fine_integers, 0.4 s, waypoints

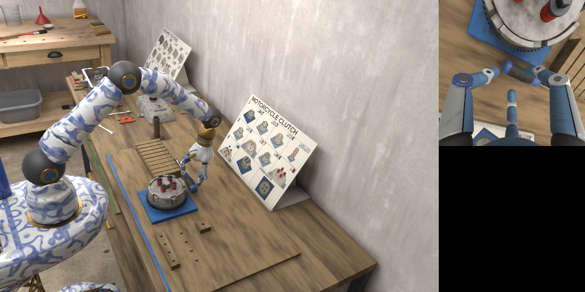R 539 -50 75, -20 3 -98, 18 98 -1, 50, tips 0 -33 147, 28 16 146, -28 16 147. Base. Camera -36 -923 919, 51 66 -56, 82 -57 7
53889,-4983,7526,-2728,-29265,-200,4981,0,-3313,14678,2836,1632,14644,-2844,1648,14652,0,0,0

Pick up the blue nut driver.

53302,-4600,3710,-2728,-29271,-194,4972,0,-3314,14595,2849,1633,14638,-2843,1611,14643,-13,2,1
